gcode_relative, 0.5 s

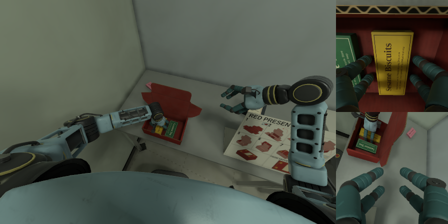R 445 -196 1118, 35 55 -75, 91 0 42, 26, tips 19 -21 131, 19 21 131, -19 21 131, -19 -21 131. L 441 109 800, 10 -2 -99, 19 98 0, 67, tips 19 41 131, 19 -41 131, -19 -41 131, -19 41 131. Base. Head 8 58. Camera 122 9 1497, 52 8 -85, 14 -99 0

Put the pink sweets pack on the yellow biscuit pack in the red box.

T1 G91 G1 X0.0 Y0.0 Z0.0 A0.0 B0.0 C0.0 S26.5
T2 G91 G1 X-0.1 Y0.3 Z67.8 A0.0 B0.0 C0.0 S67.1
